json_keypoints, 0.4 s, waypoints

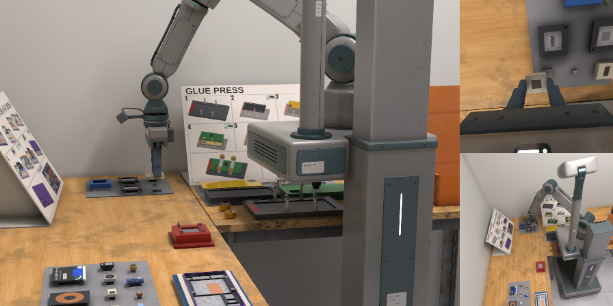R 332 415 64, 1 0 -100, 100 -8 1, 35. Base. Camera -1507 746 460, 94 -27 -18, -28 -96 0
{"arm": {"points": [331.0, 415.5, 184.0, 304.4, 417.3, 63.8, 359.4, 413.1, 64.2]}, "base": [0.0, 0.0, 0.000]}

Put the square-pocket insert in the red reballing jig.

{"arm": {"points": [179.5, 420.0, 203.5, 155.5, 421.5, 83.3, 204.6, 417.6, 83.6]}}
